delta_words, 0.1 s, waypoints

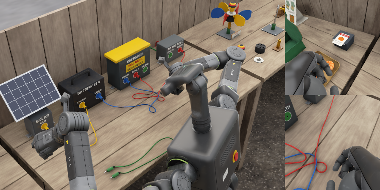R 109 1161 1462, -49 87 4, 56 28 78, 11, tips 17 29 106, 17 66 108, 7 44 74, -10 40 66, -22 39 60. L -304 947 905, 0 90 43, 98 -9 18, 12, tips 17 -28 106, 17 -66 108, 7 -43 74, -10 -40 66, -21 -40 60. Base. Camera 1236, 0 63 78, 100 0 0

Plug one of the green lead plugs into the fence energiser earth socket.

R left 10 down 1 near 20 ccw 3 tipright 1 open 1t500499501i500500500m500500499r500500500l500500500 L left 1 down 1 tipaway 0 open 1t500500500i500499499m500500500l500500500 B500500501
